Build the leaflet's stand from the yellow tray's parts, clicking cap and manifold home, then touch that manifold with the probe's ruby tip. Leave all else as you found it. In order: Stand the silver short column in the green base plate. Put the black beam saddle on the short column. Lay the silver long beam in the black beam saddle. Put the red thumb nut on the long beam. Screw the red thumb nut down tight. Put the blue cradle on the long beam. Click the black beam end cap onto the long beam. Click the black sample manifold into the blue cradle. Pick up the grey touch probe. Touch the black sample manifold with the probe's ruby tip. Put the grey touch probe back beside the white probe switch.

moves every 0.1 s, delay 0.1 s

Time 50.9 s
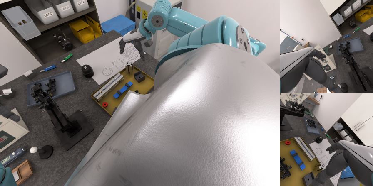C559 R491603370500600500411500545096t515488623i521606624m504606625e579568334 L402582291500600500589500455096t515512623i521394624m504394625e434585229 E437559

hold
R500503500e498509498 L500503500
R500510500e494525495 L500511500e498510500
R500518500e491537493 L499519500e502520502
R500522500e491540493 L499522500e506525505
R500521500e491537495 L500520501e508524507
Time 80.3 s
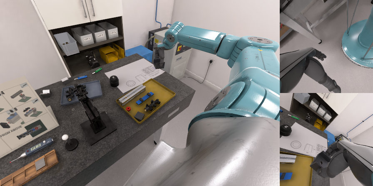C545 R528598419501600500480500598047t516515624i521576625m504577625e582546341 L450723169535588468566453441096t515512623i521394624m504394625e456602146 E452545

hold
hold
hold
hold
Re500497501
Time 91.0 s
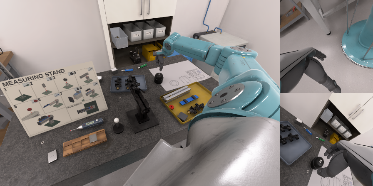C545 R530611427501600499483501599047t515516625i521578625m504578626e575554344 L449724169535588468566453441096t515512623i521394624m504394625e456602147 E452545

B481496478
B493499491
hold
hold
hold
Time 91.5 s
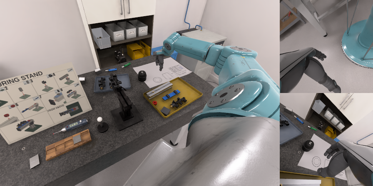C545 R531611427501600499483501599047t515516625i521578625m504578626e576554344 L450724169535588468566453441096t515512623i521394624m504394625e457602147 E452545

hold
hold
hold
R501508494500496500500
R504518486500491500500
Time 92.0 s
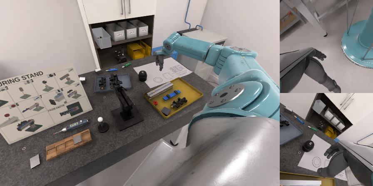C545 R531611427501600499483501599047t515516625i521578625m504578626e576554344 L450724169535588468566453441096t515512623i521394624m504394625e456602147 E452545

R506530478500486500500
R507537474500482501500
R507540472500480501500
R507539475500480501500
R505531482500484501500
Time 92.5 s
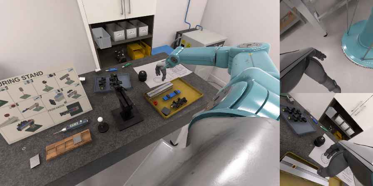C545 R533625418501600500461501592047t515516625i521578625m504578626e582550341 L450724169535588468566453441096t515512623i521394624m504394625e456602147 E452545

R503522490500488500500
R501511495500494500500
R500504498500498500500
hold
hold
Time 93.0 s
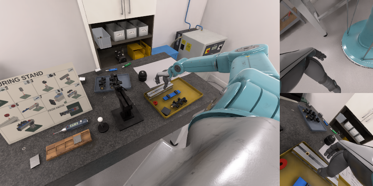C545 R535637411501600500442500581047t515516625i521578625m504578626e583552340 L450724169535588468566453441096t515512623i521394624m504394625e456602147 E452545

hold
hold
hold
R499501500
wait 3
R500510501
